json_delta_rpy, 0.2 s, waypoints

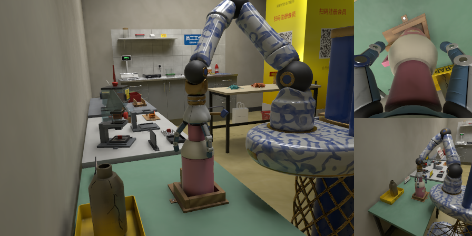R 388 -37 185, 0 0 -100, 72 69 0, 125, tips 0 -71 147, 61 35 147, -61 35 147. Base. Camera 630 756 475, -21 -95 -22, -97 22 -4

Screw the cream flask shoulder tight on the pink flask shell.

{"arm": {"position": {"x": -0.2, "y": 0.6, "z": -1.2}, "rotation": {"roll": 0.0, "pitch": 0.0, "yaw": 27.0}, "thumb": {"thumb_x": 0.0, "thumb_y": -0.3, "thumb_z": 0.0}, "index": {"index_x": 0.3, "index_y": -0.4, "index_z": -0.1}, "middle": {"middle_x": 0.0, "middle_y": -0.7, "middle_z": -0.1}}, "base": {"forward": -0.1, "left": 0.0, "turn_left": 0.0}}
